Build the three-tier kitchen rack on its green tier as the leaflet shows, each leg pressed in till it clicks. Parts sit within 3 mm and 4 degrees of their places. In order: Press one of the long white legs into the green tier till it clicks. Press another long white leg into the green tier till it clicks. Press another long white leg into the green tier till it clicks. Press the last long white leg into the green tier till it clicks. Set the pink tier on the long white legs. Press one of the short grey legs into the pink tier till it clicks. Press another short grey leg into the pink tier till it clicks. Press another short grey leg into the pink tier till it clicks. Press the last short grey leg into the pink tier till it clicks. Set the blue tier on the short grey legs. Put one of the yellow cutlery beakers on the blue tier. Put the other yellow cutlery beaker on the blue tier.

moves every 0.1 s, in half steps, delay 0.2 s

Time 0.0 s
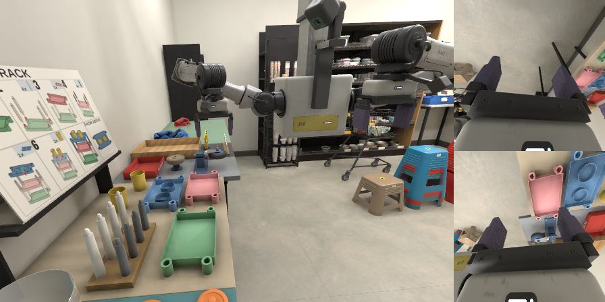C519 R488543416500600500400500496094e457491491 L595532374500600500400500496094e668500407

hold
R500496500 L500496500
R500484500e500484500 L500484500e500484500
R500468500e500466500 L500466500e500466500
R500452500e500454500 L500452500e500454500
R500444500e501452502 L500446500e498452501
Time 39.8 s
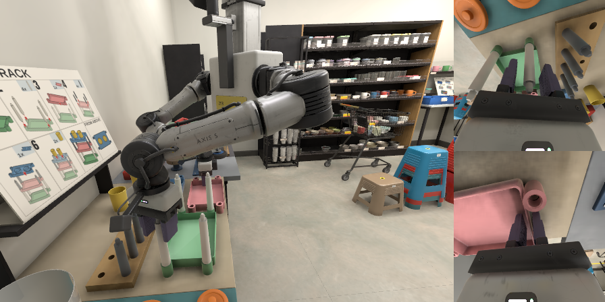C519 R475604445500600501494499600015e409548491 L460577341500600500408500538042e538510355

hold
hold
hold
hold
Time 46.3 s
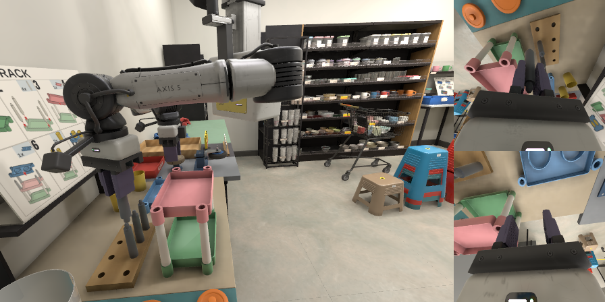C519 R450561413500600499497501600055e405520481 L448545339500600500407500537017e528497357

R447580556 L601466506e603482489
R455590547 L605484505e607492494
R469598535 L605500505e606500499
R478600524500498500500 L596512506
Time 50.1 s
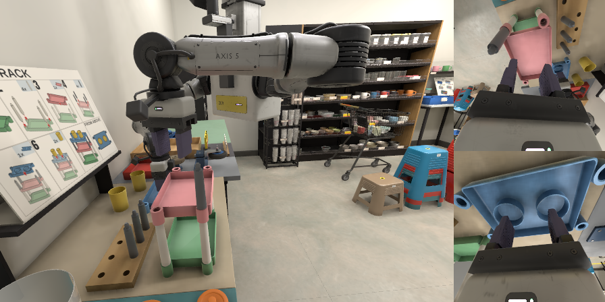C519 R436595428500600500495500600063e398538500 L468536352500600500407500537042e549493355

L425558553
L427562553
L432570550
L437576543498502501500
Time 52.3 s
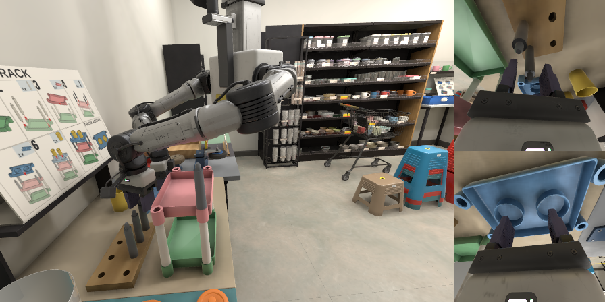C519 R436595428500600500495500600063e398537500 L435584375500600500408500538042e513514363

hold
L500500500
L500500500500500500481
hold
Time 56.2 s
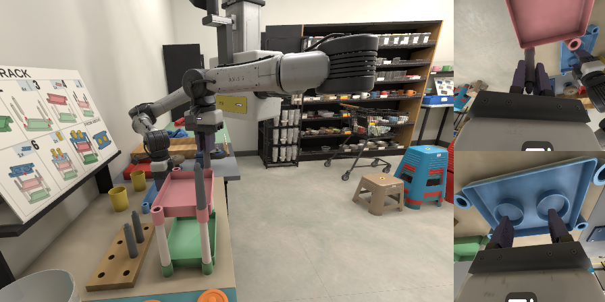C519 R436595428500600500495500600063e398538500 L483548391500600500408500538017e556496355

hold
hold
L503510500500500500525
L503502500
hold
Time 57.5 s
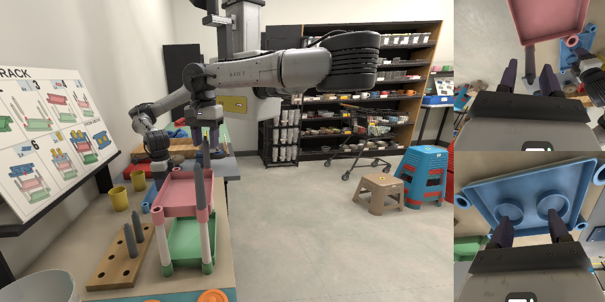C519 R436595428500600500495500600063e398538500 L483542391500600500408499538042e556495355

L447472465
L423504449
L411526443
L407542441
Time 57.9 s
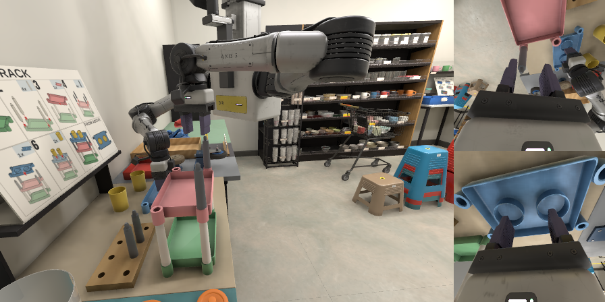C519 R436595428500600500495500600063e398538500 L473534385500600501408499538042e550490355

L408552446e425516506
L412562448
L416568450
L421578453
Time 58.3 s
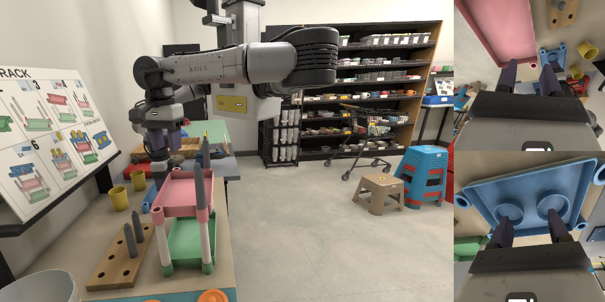C519 R436595428500600500495500600063e398538500 L455543374500600501408500538042e534494356

L429586460
L441596466
L454598474497498500500e449544518
L473584483
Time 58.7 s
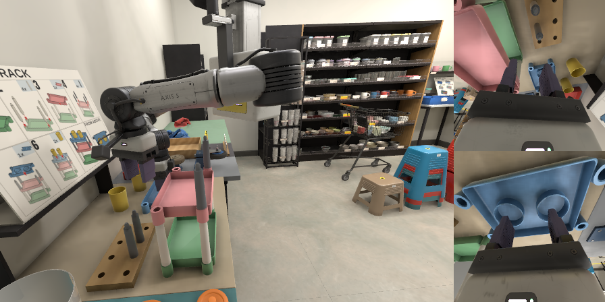C519 R436595428500600500495500600063e398538500 L441558366500600501408500538042e524500358

L487558492498500501500
L498532497
hold
hold
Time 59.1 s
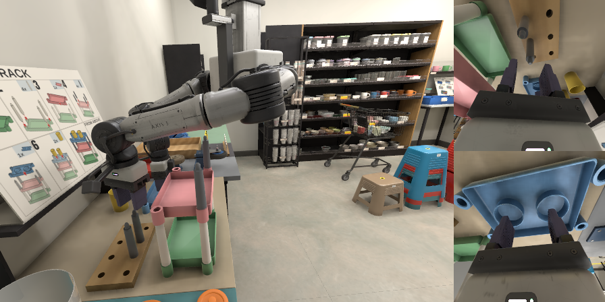C519 R436595428500600500495500600063e398538500 L436573363500600500407500538042e516509361

hold
hold
L498514501
L497532500
L497552500
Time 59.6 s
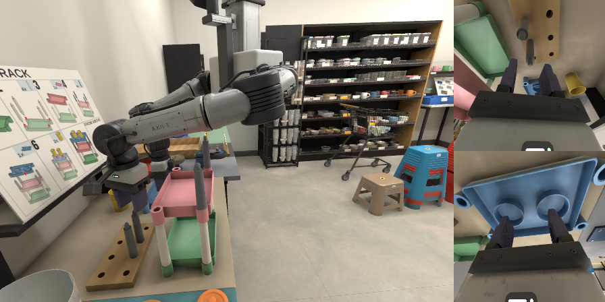C519 R436595428500600500495500600063e398538500 L436573363500600500407500538042e516509361

L498560501498500501485
L500554503
L500538500
L499520498
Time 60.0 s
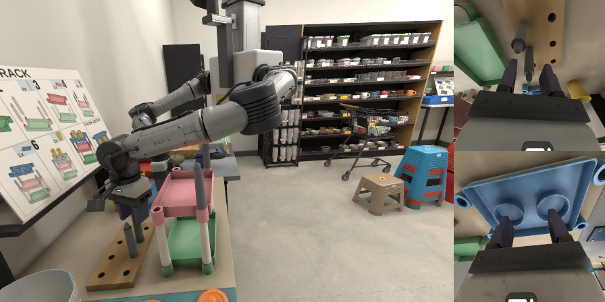C519 R436595428500600500495500600063e398538500 L436585363500600500407500538042e514516363

hold
hold
L500500500500500500481
hold
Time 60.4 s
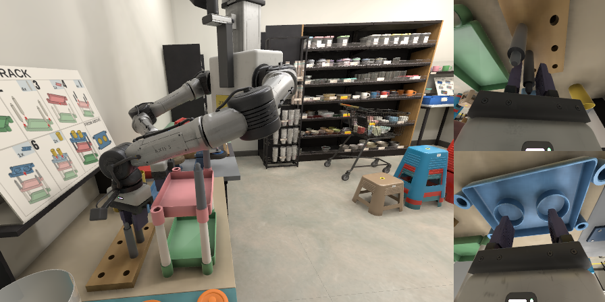C519 R436595428500600500495500600063e398538500 L436588363500600500407500538027e514517363

hold
hold
L500496500
L501480502e502482496
L503458500
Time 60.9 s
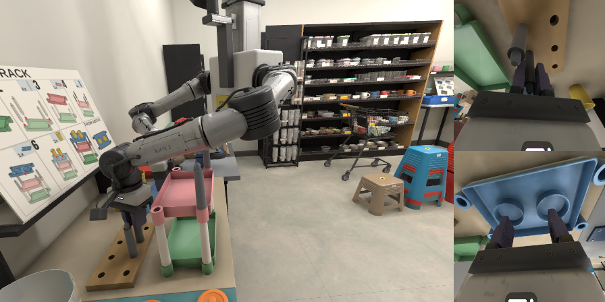C519 R436595428500600500495500600063e398538500 L436588363500600499407500538017e514517363

L508426507
L512404516
L518392529
Re500500500 L527392537e531440488
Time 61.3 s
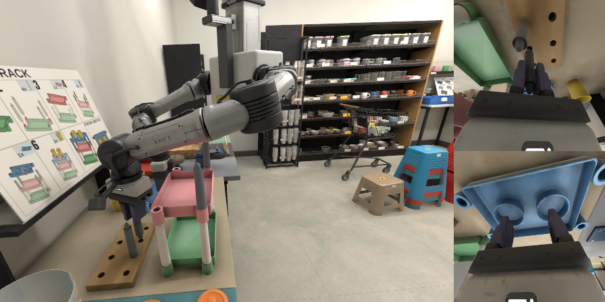C519 R436595428500600500495500600063e398538500 L436580363500600499407500538017e515512362

L534396547e532440489
L541402552e537448490
L548408559e539454492
L554418564e540456493
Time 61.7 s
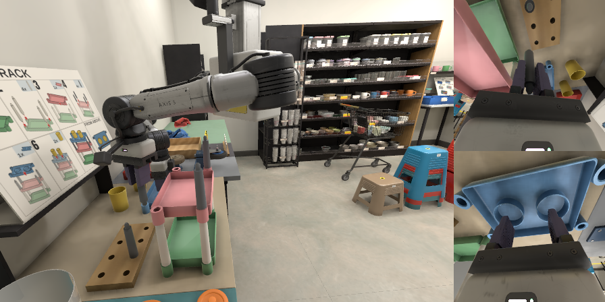C519 R436595428500600500495500600063e398538500 L441558371499600499407500538017e522500359

L558440569e538464494
L561464570
L547496555
L531516532
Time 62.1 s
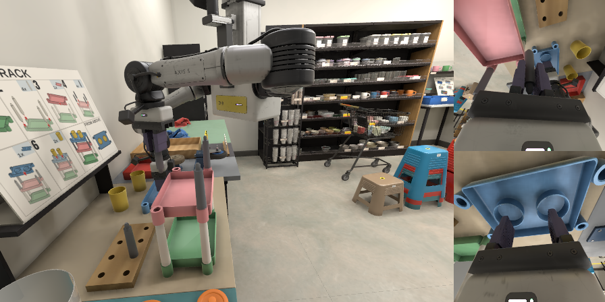C519 R436595428500600500495500600063e398538500 L452541383499600499407500538017e530491357

L512518513
hold
hold
L500500500
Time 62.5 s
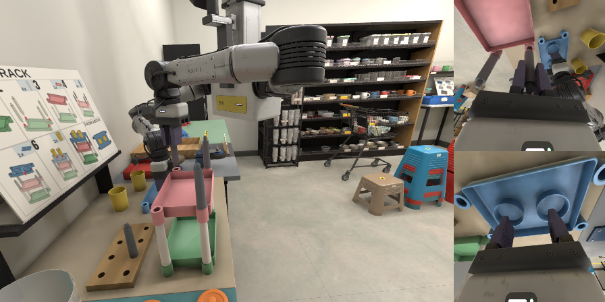C519 R436595428500600500495500600063e398538500 L459542391500600499407500538017e533492357

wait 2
L500510500
L498520501
L498528501
L498528501
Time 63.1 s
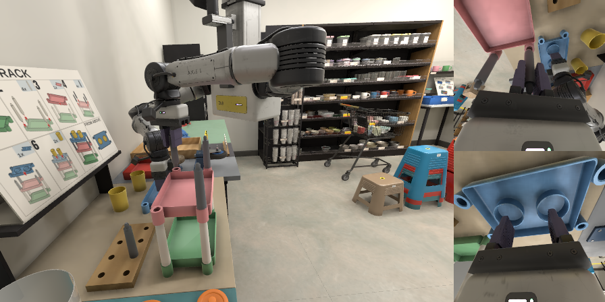C519 R436595428500600500495500600063e398538500 L459544391500600499407500538017e533493357

L500526500
L500522500
hold
L501518502
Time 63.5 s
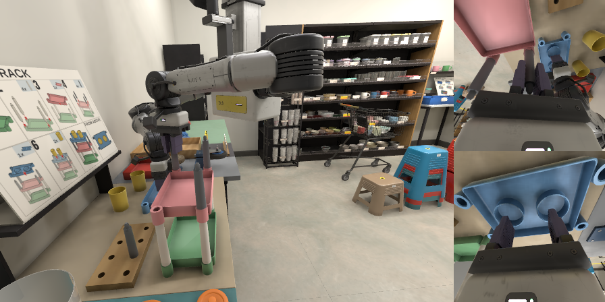C519 R436595428500600500495500600063e398538500 L459548391500600500407500538017e533495356

hold
hold
L503510500500500500525
L503502500
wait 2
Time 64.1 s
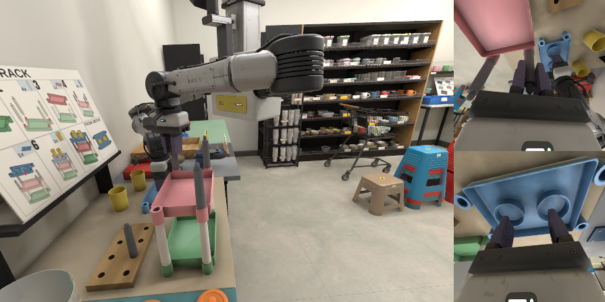C519 R436595428500600500495500600063e398538500 L459548391500600500407500538017e533495356

hold
L500496500
L500482500
L500466500
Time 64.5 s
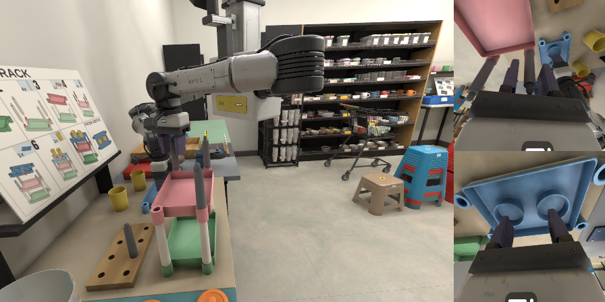C519 R436595428500600500495500600063e398538500 L459548391500600500407500538042e533495356

L499446498
L496434495e501464504
L489442481e501466504
L478466464
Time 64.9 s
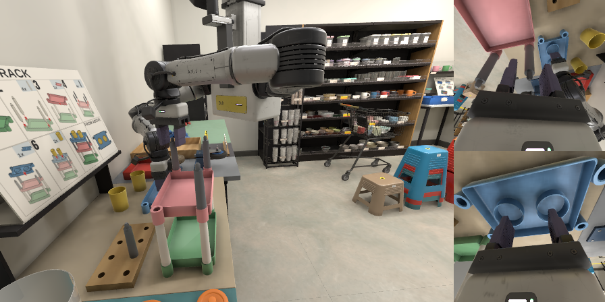C519 R436595428500600500495500600063e398538500 L459540391499600500407500538042e533492357

L466498440
L457526425
L454550420
L456564423
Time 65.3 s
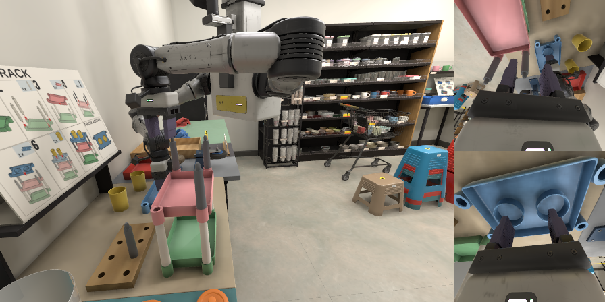C519 R436595428500600500495500600063e398538500 L453536380500600500407500538042e531490357

L460572428
L462578431e469536505
L466584436e463536507
L468586439500502500500
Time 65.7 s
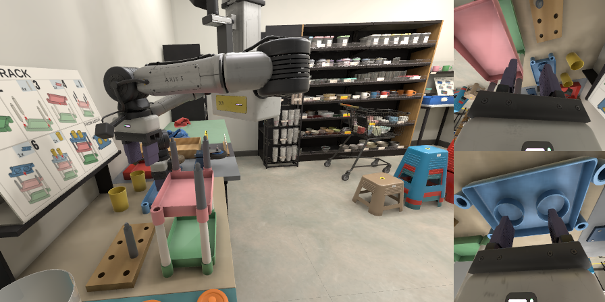C519 R436595428500600500495500600063e398538500 L445547367500600500407500538042e527496358

L470588445
L473588450
L481570467
L490548480
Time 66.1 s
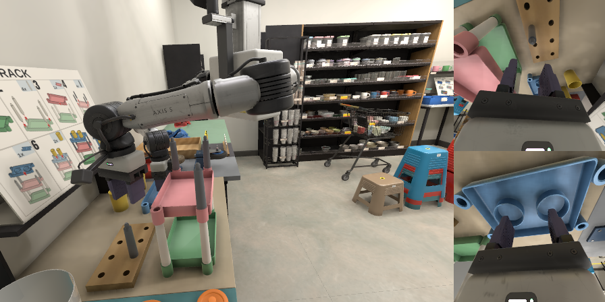C519 R436595428500600500495500600063e398537500 L438567353500600501408500538042e518507360

L496526491
hold
hold
hold
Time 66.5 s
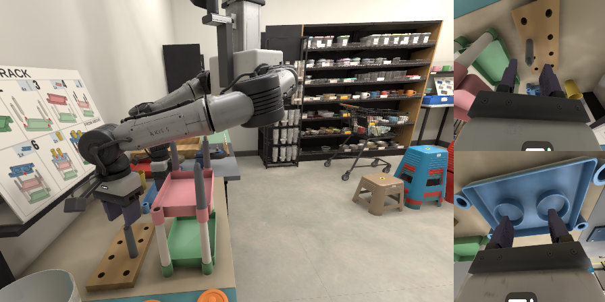C519 R436595428500600500495500600063e398537500 L436574351500600501408500538042e516510362

hold
L500514500
L499530498500498500500
L500550500
L498560501500500500485e493524508
L500554500
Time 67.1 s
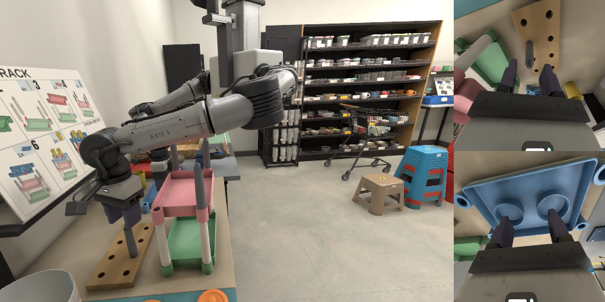C519 R436595428500600500495500600063e398537500 L436578350500600500407500538042e515513362

L500538500
L500518500
L500506500
hold
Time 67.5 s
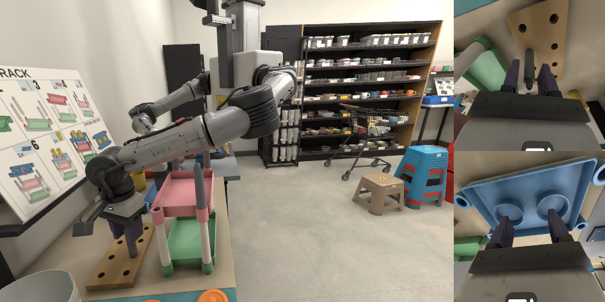C519 R436595428500600500495500600063e398538500 L436587350500600500407500538027e513517363

L500500500500500500480
hold
hold
hold
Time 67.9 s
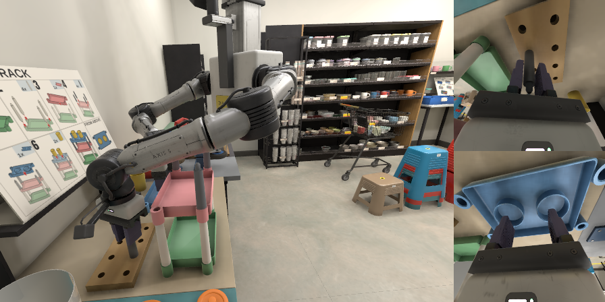C519 R436595428500600500495500600063e398538500 L436588350500600500407500538018e513517363

L500490500
L500474500
L502446499
L503416498
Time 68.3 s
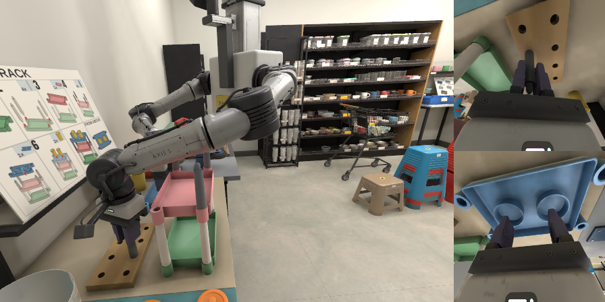C519 R436595428500600500495500600063e398538500 L436586351500600500408500538017e514516363

L506396495e521444487
L512388493e521438487
L522390489e529442489
L531392488e536444488
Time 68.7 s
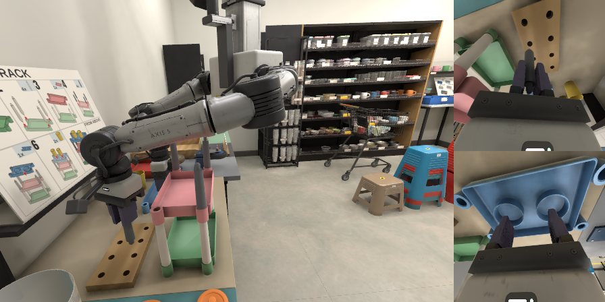C519 R436595428500600500495500600063e398538500 L437569350500600500407500538017e518506360

L544400483
L557406476
L568428470
L575456470
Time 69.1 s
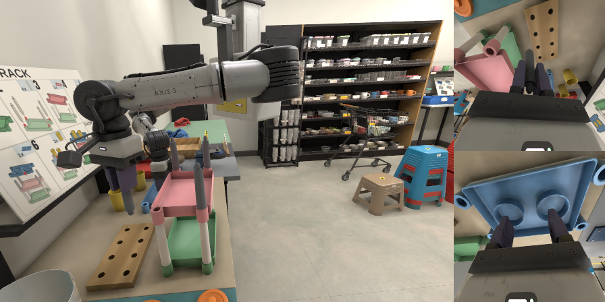C519 R436595428500600500495500600063e398538500 L445547347500600500407500538017e527496358

L566488474
L543512484
L520518493
L506512498
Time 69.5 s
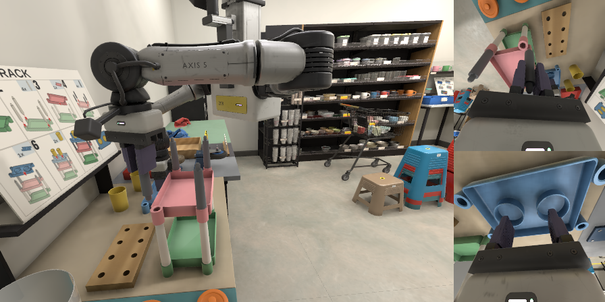C519 R436595428500600500495500600063e398538500 L459539341500600500407500538017e539494355

hold
hold
hold
hold
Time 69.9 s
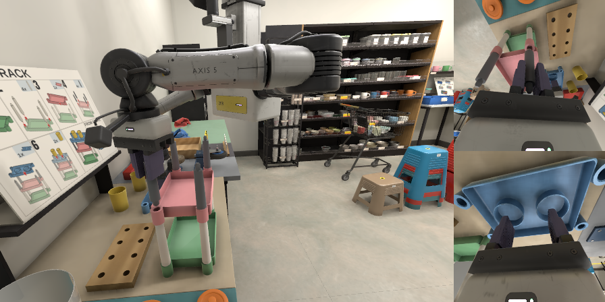C519 R436595428500600500495500600063e398538500 L460542341500600500407500538017e540495355

L500510500
L498520501
L498528501
L498530501
L500528500
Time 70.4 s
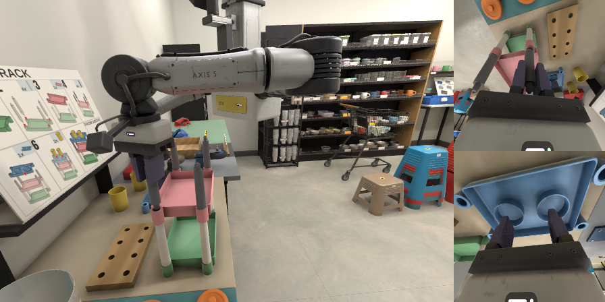C519 R436595428500600500495500600063e398538500 L460545341500600500407500538017e540497355

L502522499e500500500
L501518502
L501518502
hold
